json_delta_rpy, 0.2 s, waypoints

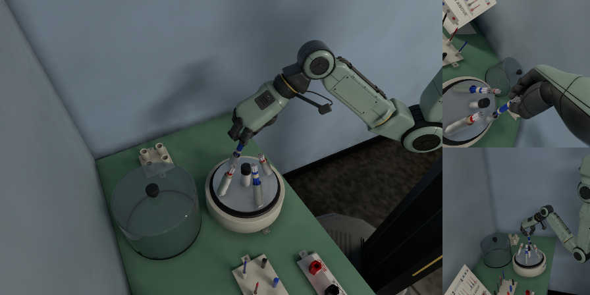R 530 91 1092, 29 -18 -94, 65 76 6, 7, tips 19 42 149, 31 67 150, 8 70 149, -14 52 68. Base. Camera 448 626 1669, 18 -63 -76, -97 -26 -2

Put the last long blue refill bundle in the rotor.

{"arm": {"position": {"x": 3.0, "y": -3.8, "z": -15.4}, "rotation": {"roll": -0.1, "pitch": 0.0, "yaw": 0.0}, "grip": 0.00, "thumb": {"thumb_x": 1.0, "thumb_y": 13.0, "thumb_z": -4.0}, "index": {"index_x": -1.5, "index_y": -6.2, "index_z": -2.3}, "middle": {"middle_x": -0.2, "middle_y": -6.7, "middle_z": -2.9}, "ring": {"ring_x": 0.0, "ring_y": 0.1, "ring_z": 0.0}}}
